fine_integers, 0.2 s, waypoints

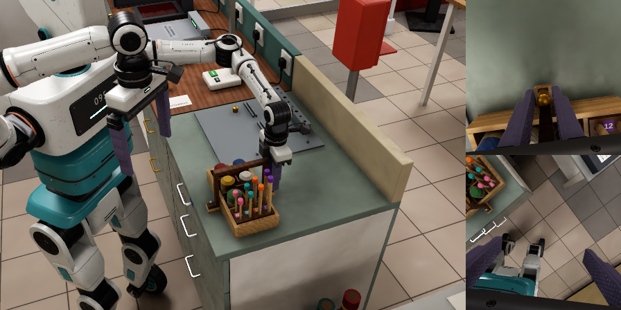R 410 -158 422, 0 0 -100, 0 -100 0, 128. L 547 235 49, -1 -1 -100, 73 -69 0, 28. Base. Camera 905 -733 1024, -35 68 -64, 89 45 -1
41050,-15823,42164,-31405,7,-7,12800,54738,23491,4864,28773,12396,-180,2774,0,0,0

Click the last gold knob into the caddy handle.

41045,-15827,42167,-31404,8,-7,12800,54737,23492,5564,28771,12387,-177,3573,0,0,-2
